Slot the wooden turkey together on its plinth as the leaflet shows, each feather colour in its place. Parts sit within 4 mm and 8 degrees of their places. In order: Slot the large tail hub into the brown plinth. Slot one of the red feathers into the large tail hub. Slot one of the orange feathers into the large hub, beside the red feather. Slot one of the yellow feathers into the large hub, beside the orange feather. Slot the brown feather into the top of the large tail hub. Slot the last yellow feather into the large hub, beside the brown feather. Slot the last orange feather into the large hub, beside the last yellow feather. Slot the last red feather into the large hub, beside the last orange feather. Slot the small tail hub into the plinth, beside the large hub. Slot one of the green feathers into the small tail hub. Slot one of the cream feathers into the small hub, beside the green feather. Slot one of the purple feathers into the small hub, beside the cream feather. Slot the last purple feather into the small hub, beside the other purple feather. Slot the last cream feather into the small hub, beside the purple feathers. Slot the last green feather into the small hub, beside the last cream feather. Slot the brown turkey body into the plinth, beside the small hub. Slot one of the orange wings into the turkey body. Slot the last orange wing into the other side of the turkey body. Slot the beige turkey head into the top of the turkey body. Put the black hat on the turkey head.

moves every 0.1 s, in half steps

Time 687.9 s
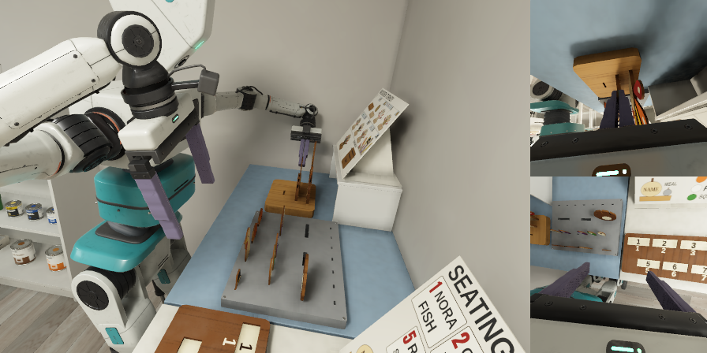C523 R479569366522595521479525406128e410543317 L551614546486567427598500482003e489555576

hold
hold
L500502500498500501500
L499504498
L498506494
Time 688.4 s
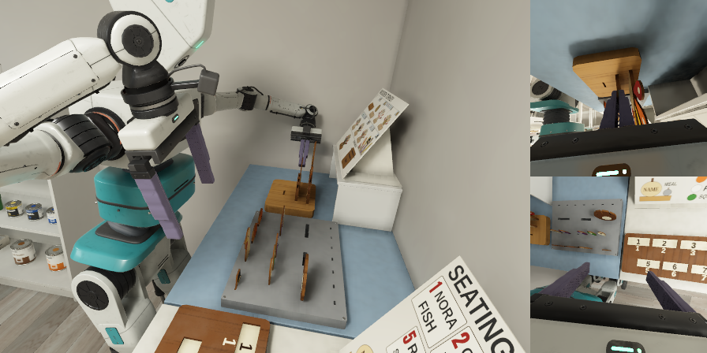C523 R479569366522595521479525406128e410543317 L551615546486566426598500482003e489556576

L498506491
L498506491
L498506491
L498506491
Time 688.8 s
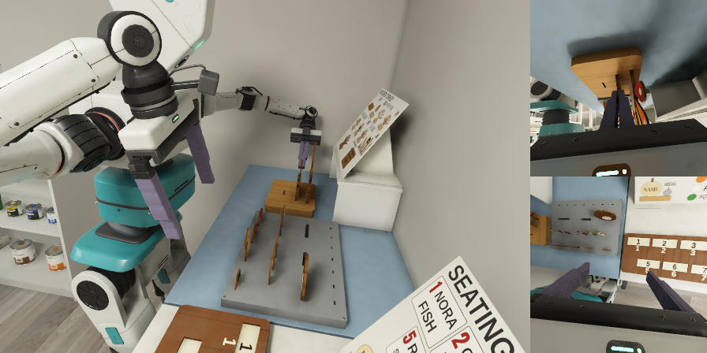C523 R479569366522595521479525406128e410543317 L550616544486566426598500482003e488556577

L499506490
L498506488
L497506490
L498504491
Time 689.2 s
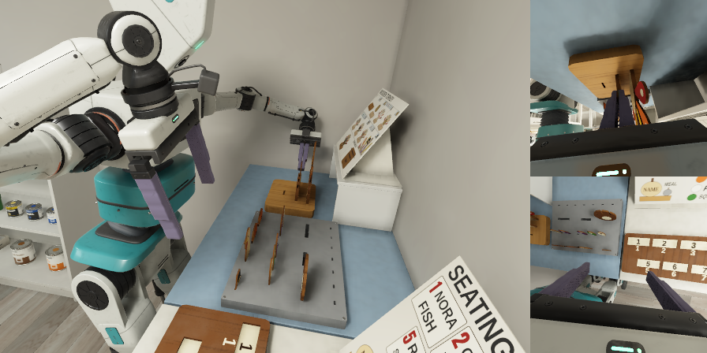C523 R479569366522595521479525406128e410543317 L550617542486566426598500482003e487556577

L499504490
hold
hold
L499502498500502500515
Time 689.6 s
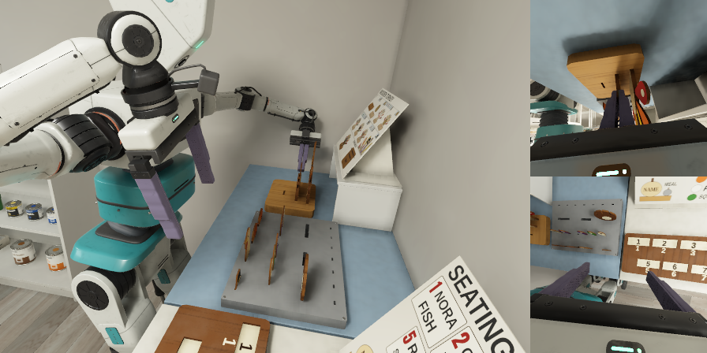C523 R479569366522595521479525406128e410543317 L550618541486566426598500482003e487556577

hold
L500502497500500500500
hold
L500498503
